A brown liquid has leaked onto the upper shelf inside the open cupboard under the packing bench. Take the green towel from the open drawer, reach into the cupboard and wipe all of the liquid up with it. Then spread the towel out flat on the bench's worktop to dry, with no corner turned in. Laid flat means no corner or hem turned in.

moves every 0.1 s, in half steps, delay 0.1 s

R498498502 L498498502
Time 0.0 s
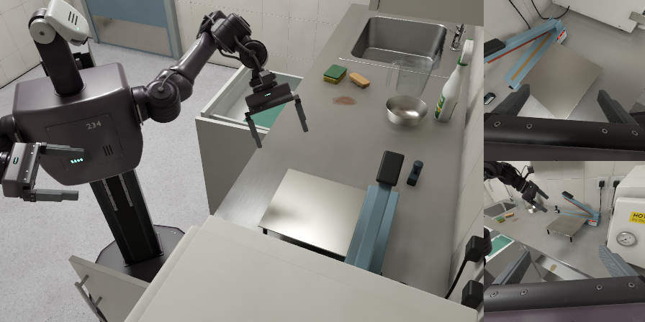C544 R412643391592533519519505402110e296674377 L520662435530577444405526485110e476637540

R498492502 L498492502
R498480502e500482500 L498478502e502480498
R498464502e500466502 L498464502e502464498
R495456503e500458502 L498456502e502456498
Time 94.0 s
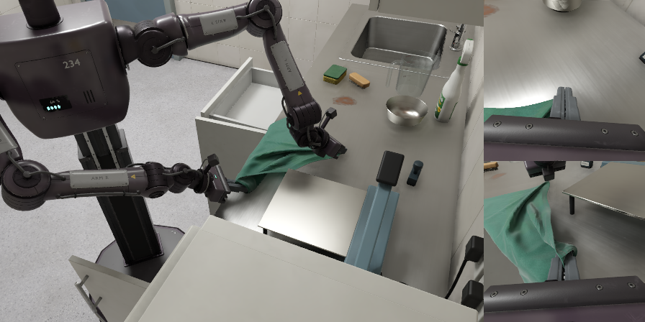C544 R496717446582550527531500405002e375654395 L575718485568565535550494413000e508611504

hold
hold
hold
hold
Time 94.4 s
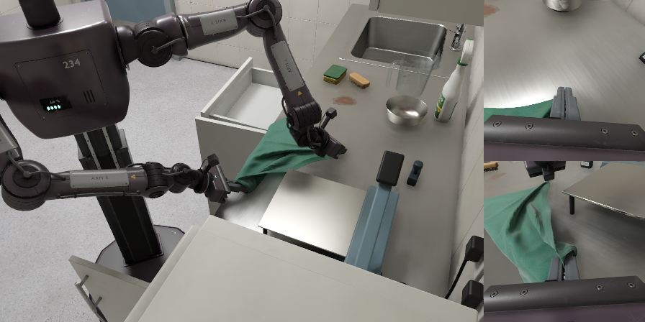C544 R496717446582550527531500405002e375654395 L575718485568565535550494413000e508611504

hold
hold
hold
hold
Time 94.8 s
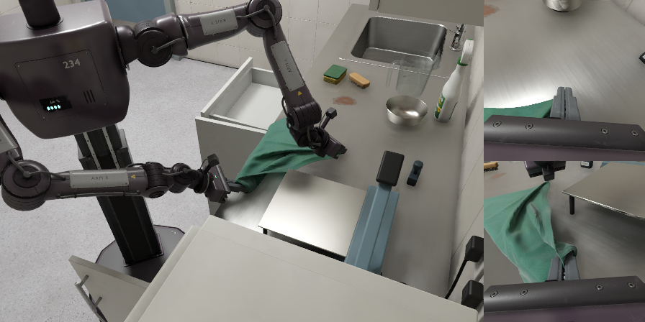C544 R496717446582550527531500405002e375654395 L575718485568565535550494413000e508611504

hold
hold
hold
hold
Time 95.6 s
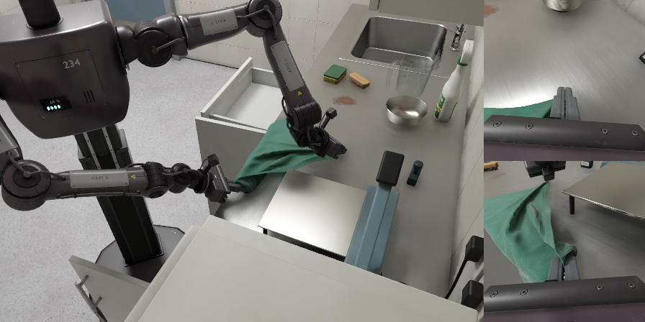C544 R496717446582550527531500405002e375654395 L575718485568565535550494413000e508611504

hold
hold
hold
hold
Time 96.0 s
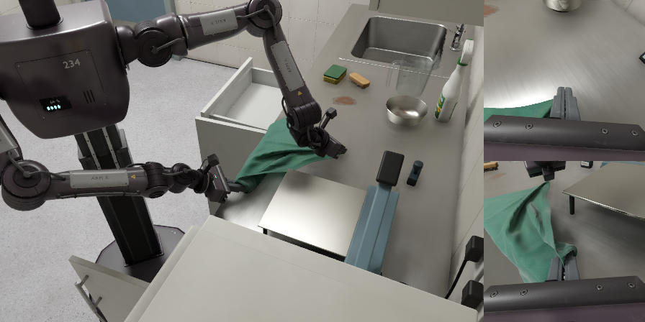C544 R496717446582550527531500405002e375654395 L575718485568565535550494413000e508611504

hold
hold
hold
hold
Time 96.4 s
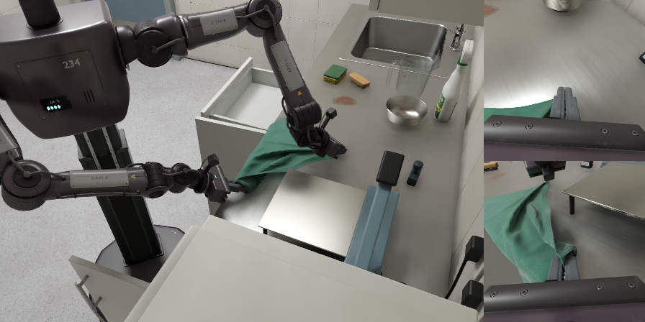C544 R496717446582550527531500405002e375654395 L575718485568565535550494413000e508611504

hold
hold
hold
hold
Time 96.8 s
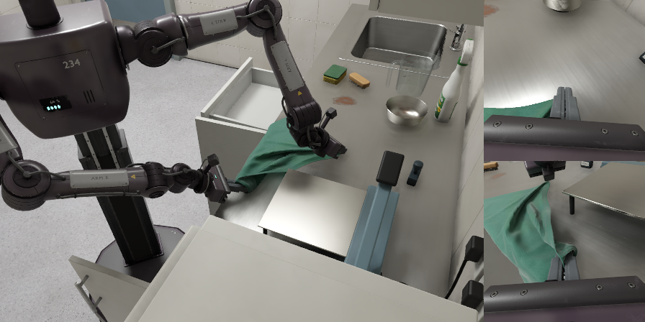C544 R496717446582550527531500405002e375654395 L575718485568565535550494413000e508611504

hold
hold
hold
hold
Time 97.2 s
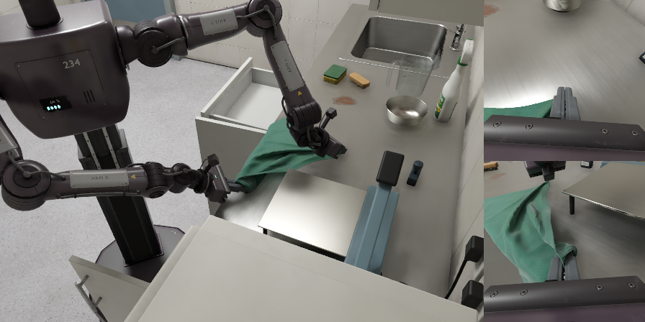C544 R496717446582550527531500405002e375654395 L575718485568565535550494413000e508611504

hold
hold
hold
hold
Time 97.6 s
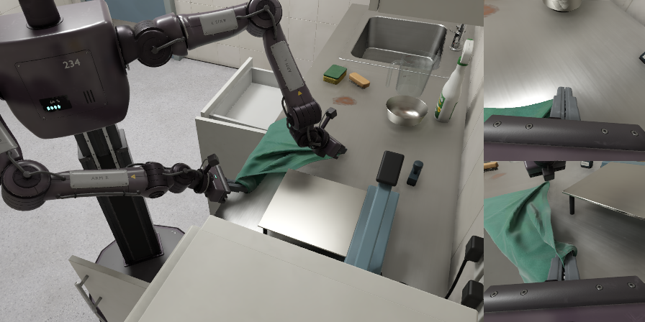C544 R496717446582550527531500405002e375654395 L575718485568565535550494413000e508611504

hold
hold
hold
hold
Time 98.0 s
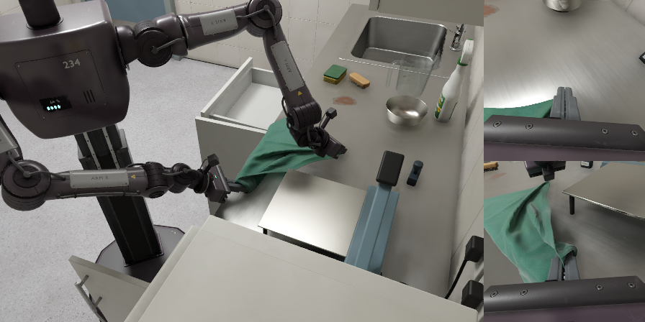C544 R496717446582550527531500405002e375654395 L575718485568565535550494413000e508611504

hold
hold
hold
hold
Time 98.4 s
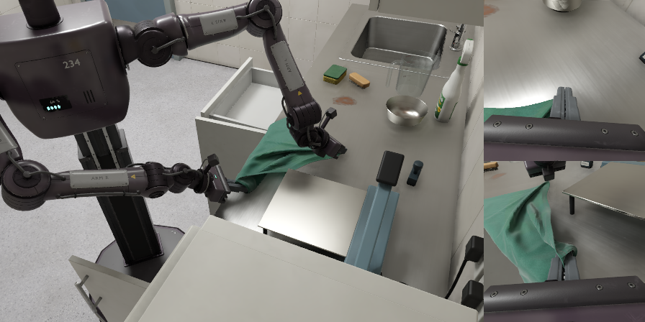C544 R496717446582550527531500405002e375654395 L575718485568565535550494413000e508611504

hold
hold
hold
hold
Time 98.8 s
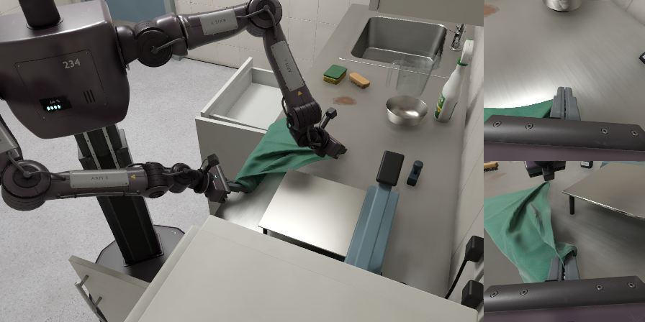C544 R496717446582550527531500405002e375654395 L575718485568565535550494413000e508611504

hold
hold
hold
hold
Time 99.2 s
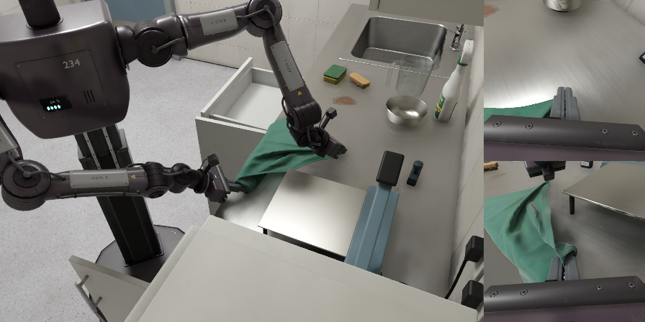C544 R496717446582550527531500405002e375654395 L575718485568565535550494413000e508611504

hold
hold
hold
hold
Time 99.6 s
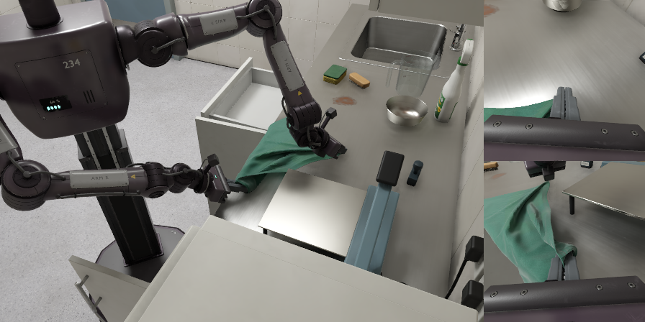C544 R496717446582550527531500405002e375654395 L575718485568565535550494413000e508611504

hold
hold
hold
hold
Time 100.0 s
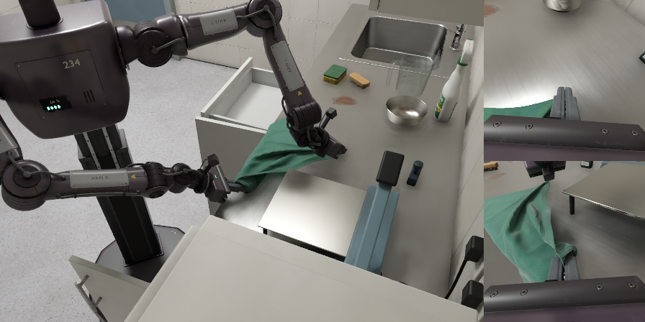C544 R496717446582550527531500405002e375654395 L575718485568565535550494413000e508611504

hold
hold
hold
hold
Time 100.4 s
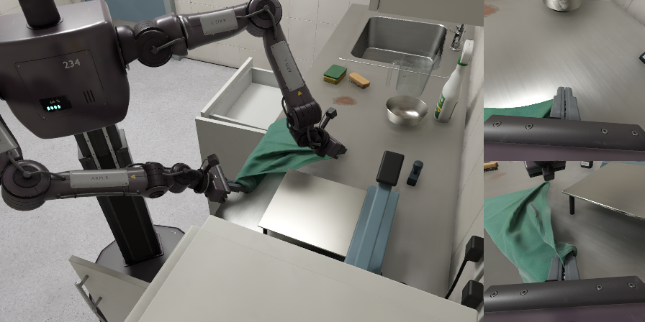C544 R496717446582550527531500405002e375654395 L575718485568565535550494413000e508611504

hold
hold
hold
hold
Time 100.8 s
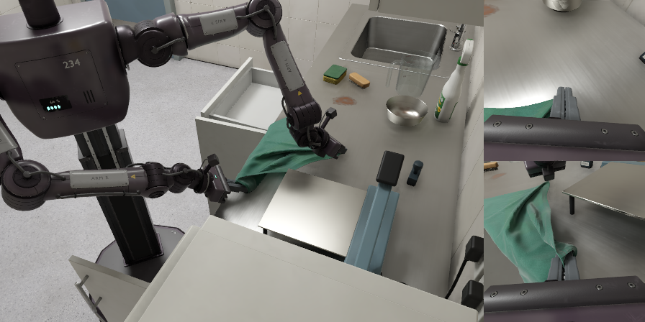C544 R496717446582550527531500405002e375654395 L575718485568565535550494413000e508611504

hold
hold
hold
hold
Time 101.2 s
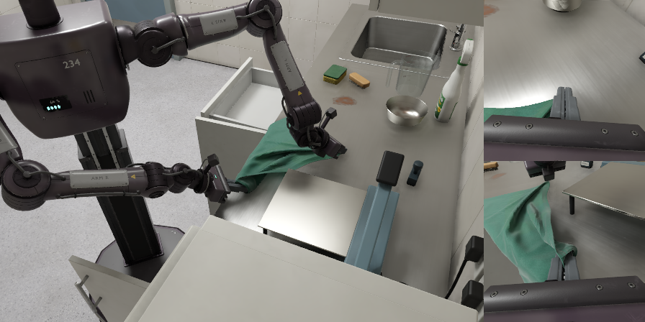C544 R496717446582550527531500405002e375654395 L575718485568565535550494413000e508611504

hold
hold
hold
hold
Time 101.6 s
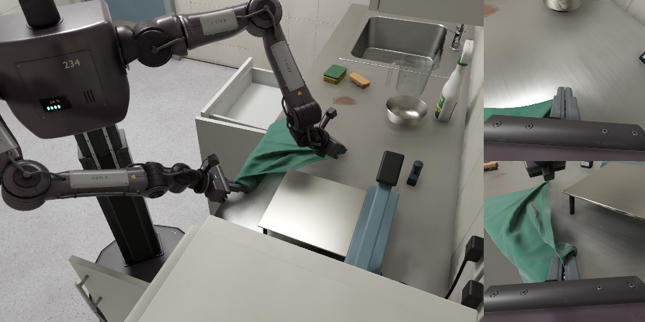C544 R496717446582550527531500405002e375654395 L575718485568565535550494413000e508611504

hold
hold
hold
hold
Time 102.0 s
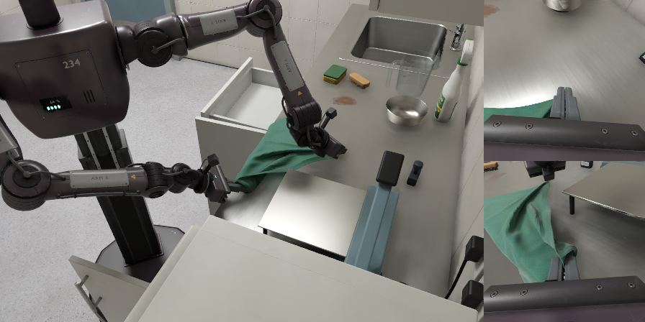C544 R496717446582550527531500405002e375654395 L575718485568565535550494413000e508611504

hold
hold
hold
hold
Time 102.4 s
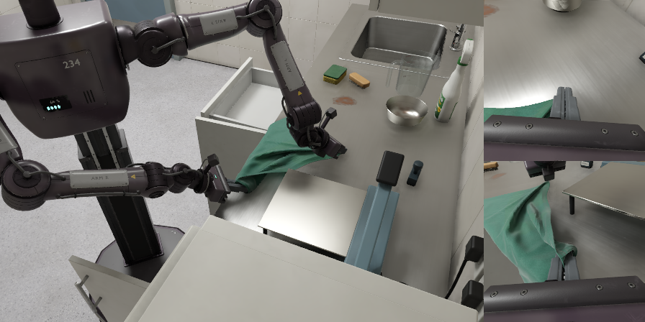C544 R496717446582550527531500405002e375654395 L575718485568565535550494413000e508611504

hold
hold
hold
hold
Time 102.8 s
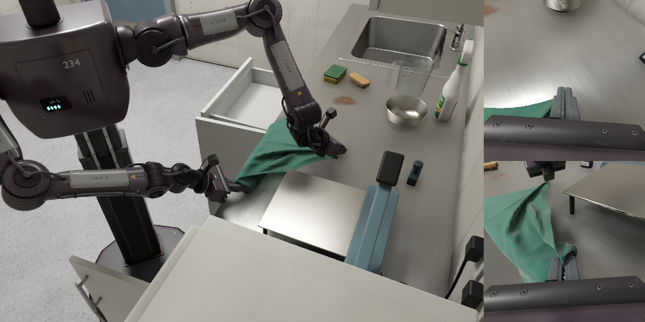C544 R496717446582550527531500405002e375654395 L575718485568565535550494413000e508611504

hold
hold
hold
hold
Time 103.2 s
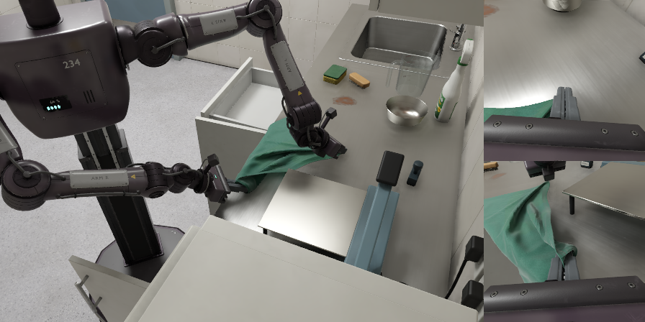C544 R496717446582550527531500405002e375654395 L575718485568565535550494413000e508611504

hold
hold
hold
hold
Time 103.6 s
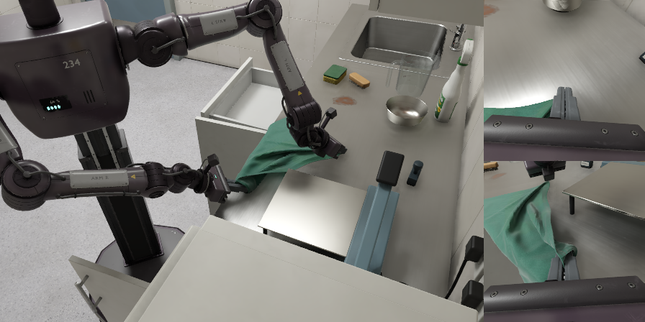C544 R496717446582550527531500405002e375654395 L575718485568565535550494413000e508611504

hold
hold
hold
hold
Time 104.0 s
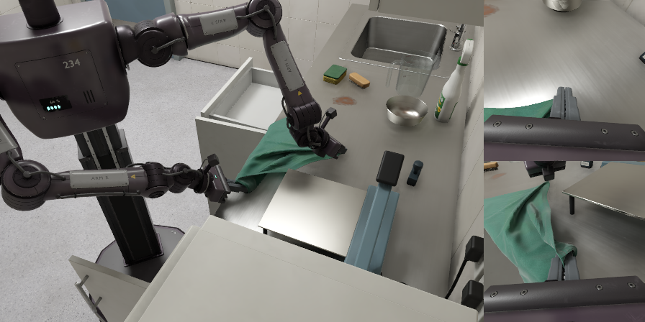C544 R496717446582550527531500405002e375654395 L575718485568565535550494413000e508611504

hold
hold
hold
hold
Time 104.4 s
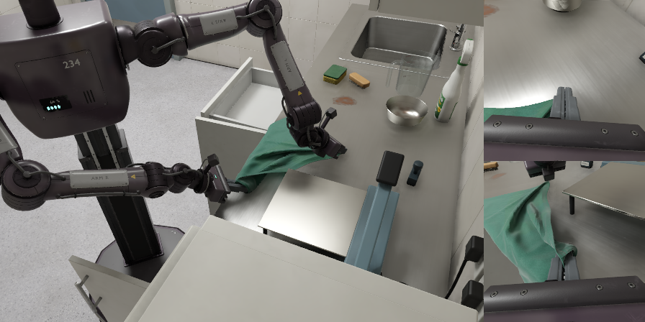C544 R496717446582550527531500405002e375654395 L575718485568565535550494413000e508611504

hold
hold
hold
hold
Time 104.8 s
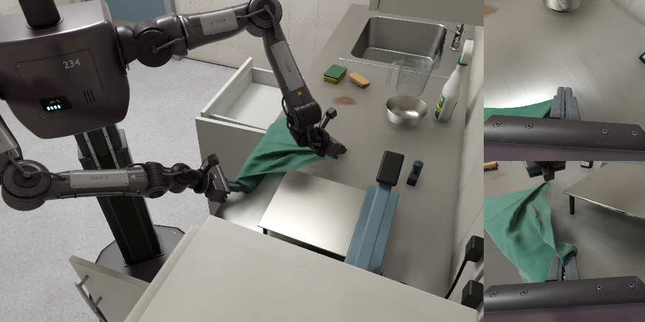C544 R496717446582550527531500405002e375654395 L575718485568565535550494413000e508611504

hold
hold
hold
hold
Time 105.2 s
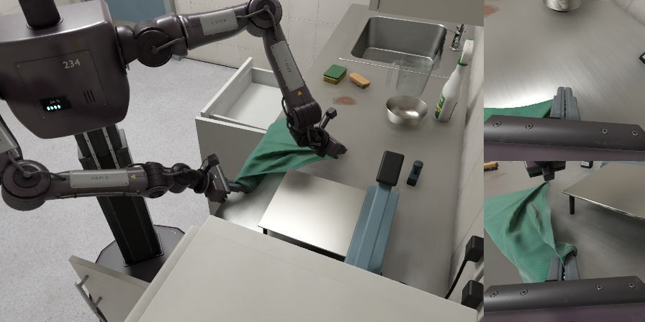C544 R496717446582550527531500405002e375654395 L575718485568565535550494413000e508611504

hold
hold
hold
hold
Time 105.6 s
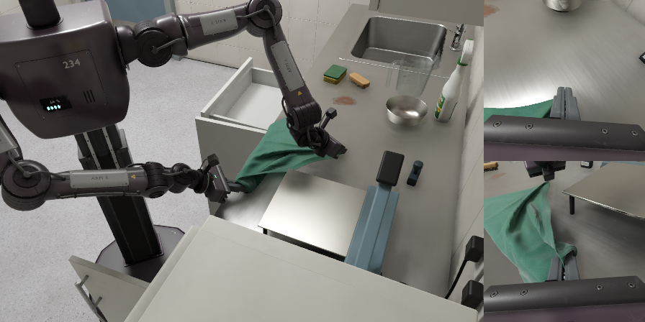C544 R496717446582550527531500405002e375654395 L575718485568565535550494413000e508611504

hold
hold
hold
hold
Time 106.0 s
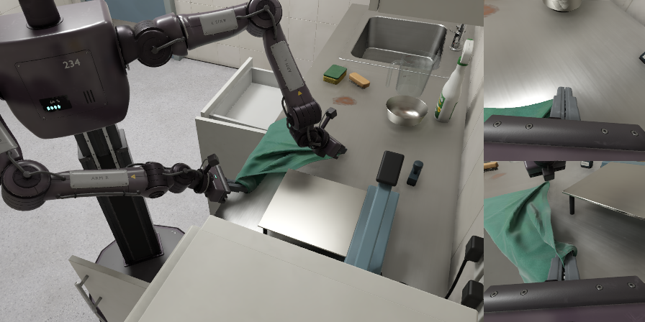C544 R496717446582550527531500405002e375654395 L575718485568565535550494413000e508611504

hold
hold
hold
hold
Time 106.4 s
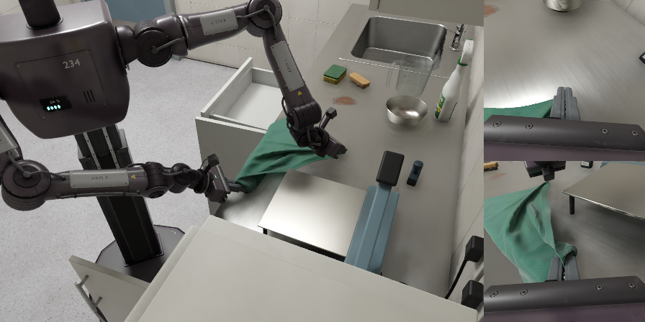C544 R496717446582550527531500405002e375654395 L575718485568565535550494413000e508611504

hold
hold
hold
hold
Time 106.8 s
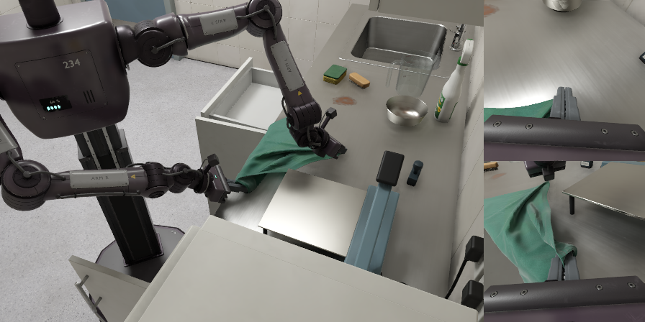C544 R496717446582550527531500405002e375654395 L575718485568565535550494413000e508611504

hold
hold
hold
hold
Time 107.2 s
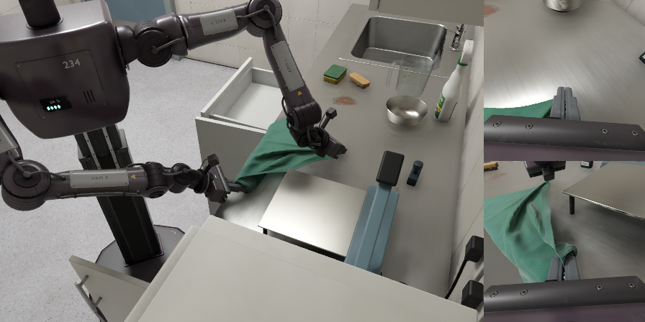C544 R496717446582550527531500405002e375654395 L575718485568565535550494413000e508611504

hold
hold
hold
hold
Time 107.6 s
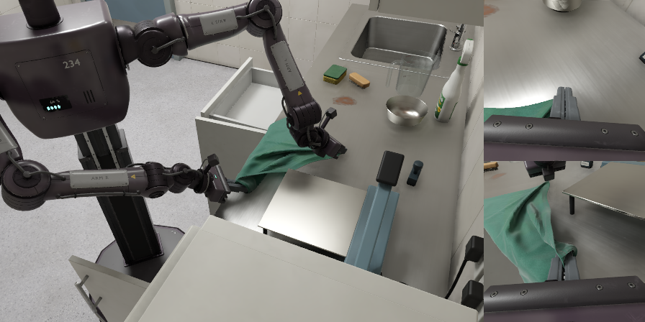C544 R496717446582550527531500405002e375654395 L575718485568565535550494413000e508611504

hold
hold
hold
hold
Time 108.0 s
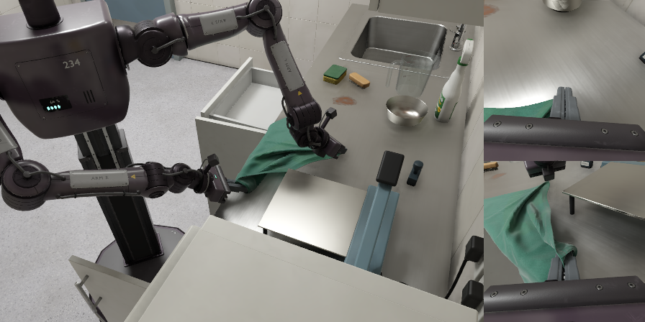C544 R496717446582550527531500405002e375654395 L575718485568565535550494413000e508611504

hold
hold
hold
hold
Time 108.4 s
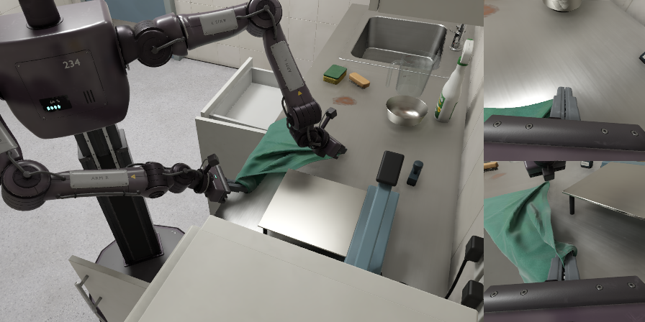C544 R496717446582550527531500405002e375654395 L575718485568565535550494413000e508611504

hold
hold
hold
hold
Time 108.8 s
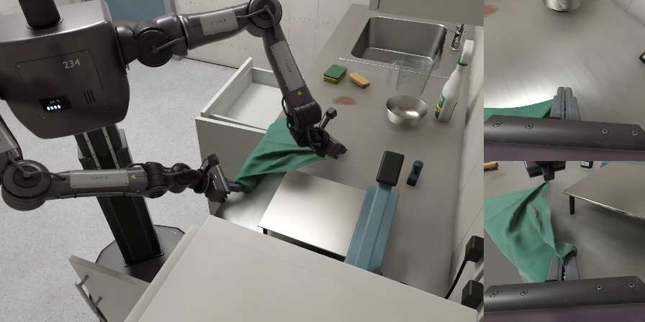C544 R496717446582550527531500405002e375654395 L575718485568565535550494413000e508611504

hold
hold
hold
hold
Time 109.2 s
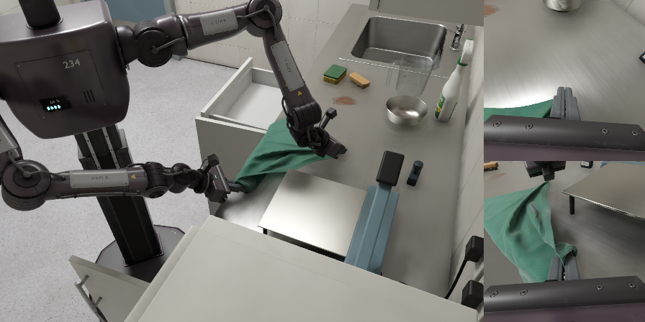C544 R496717446582550527531500405002e375654395 L575718485568565535550494413000e508611504

hold
hold
hold
hold
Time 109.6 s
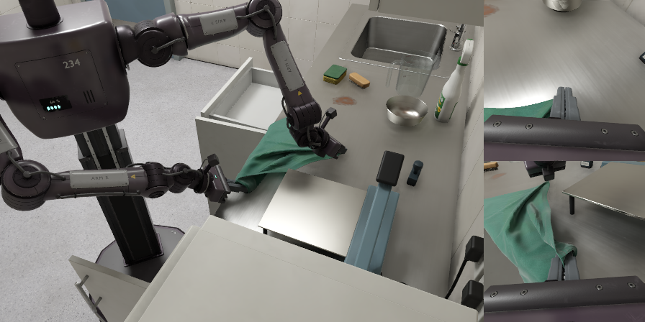C544 R496717446582550527531500405002e375654395 L575718485568565535550494413000e508611504

hold
hold
hold
R486490503491500503500 L483462513
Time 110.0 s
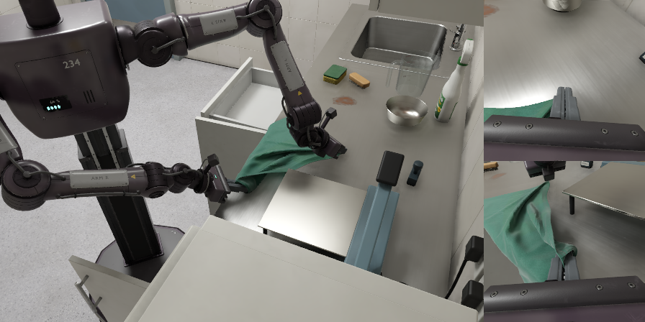C544 R496717446582550527531500405002e375654395 L575718485568565535550494413000e508611504

R474482503484500508500 L468428523
R467476502480498509500 L461414527
R467478502480498509500 L459414528
R469478503481498511500 L461416527501500502500
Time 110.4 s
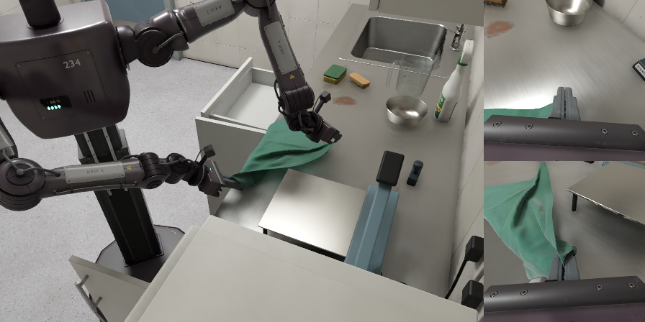C544 R491714446579557521532491406002e375650391 L569704489568565534550494413000e506598506

R470480505483496511500 L461420527503498503500e462432518
R470480507483496511500 L457420529504496500500
R470480507483496511500 L455422534504494500500
R469480509483496511500 L450424538504490500500
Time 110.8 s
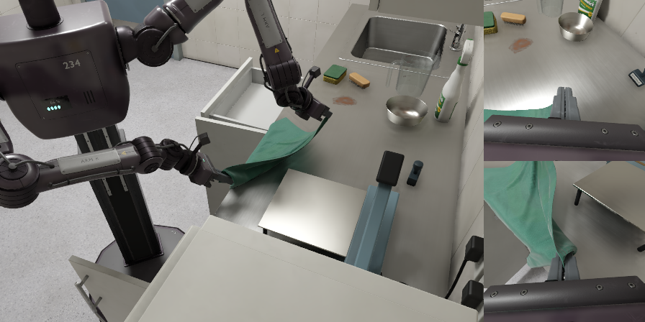C544 R485709447574566515535481408002e375644389 L560686495567565537551496414000e497581509

R467482510484498508500 L447430541504484500500
R468484512483498506500 L442434545506480500500
R468484512485496506500 L438438546508478499500
R469484514486496507500 L436442547509478501500
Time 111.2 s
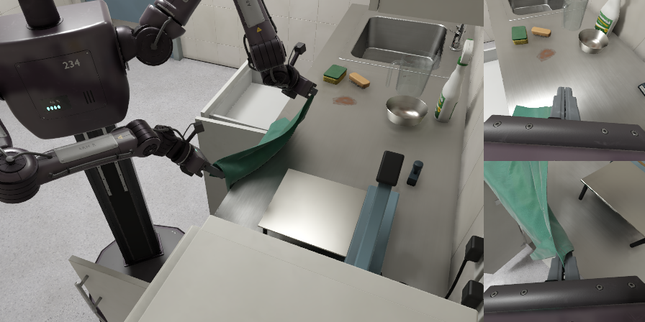C544 R478706449569572508539472412002e377640388 L548671504561563547561500421000e486569512

R469484516484498508500e516498513 L436442545512478504500
R468486516483496513500e516504515 L435438543515482507500
R469488514487496516500e516510520 L439440537517486511500e465464485
R480490509493498509500e512510515 L461462523511492507500e479474482
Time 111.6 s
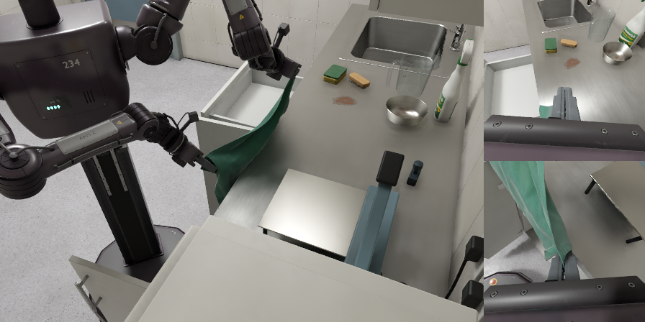C544 R471703452563578501544466417002e380639390 L534658514551560561572509431000e477562513

R492496503497500503500 L486486507505496502500e498492488
hold
hold
hold
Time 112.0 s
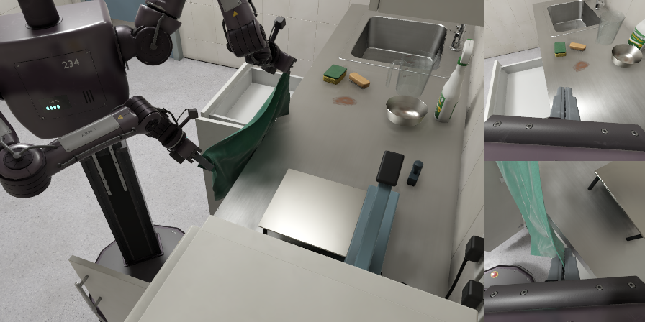C544 R470702452561580500545465418002e381640392 L531655515548559565573514433000e474558511

hold
R494496502 L493496505
hold
R496498501
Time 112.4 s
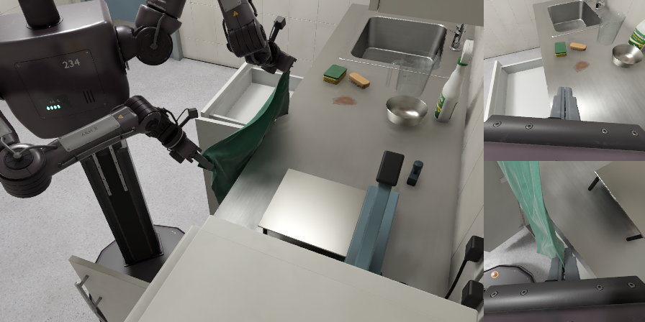C544 R470702453561579500545465418002e381640392 L531655516548559565573514433000e474558511

hold
L496498501
hold
hold
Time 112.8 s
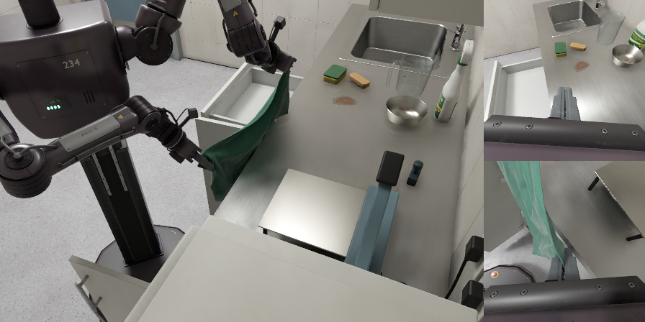C544 R470702452561580500545465418002e381640392 L531655516548559565573514433000e474558511

hold
hold
hold
hold
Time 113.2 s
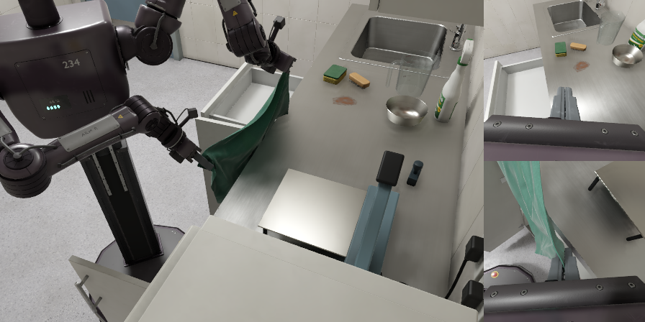C544 R470702453561579500545465418002e381640392 L531655516548559565573514433000e474558511

hold
hold
hold
hold
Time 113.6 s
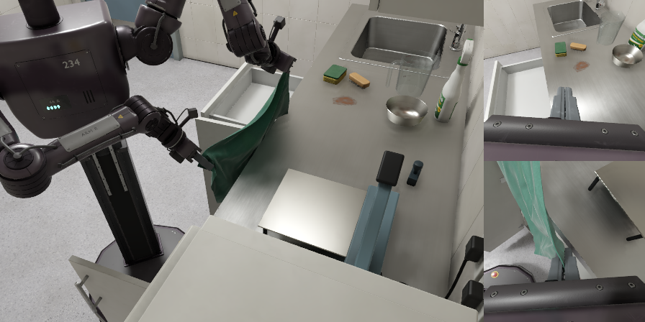C544 R470702453561579500545465418002e381640392 L531655516548559565573514433000e474558511

hold
hold
hold
hold
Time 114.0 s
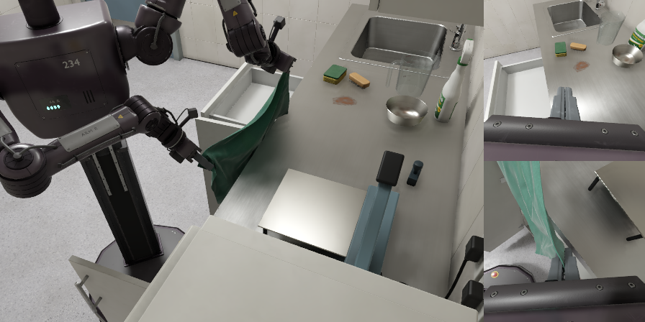C544 R470702453561579500545465418002e381640392 L531655516548559565573514433000e474558511

hold
hold
hold
R509506490499492498500 L523528487492506496500
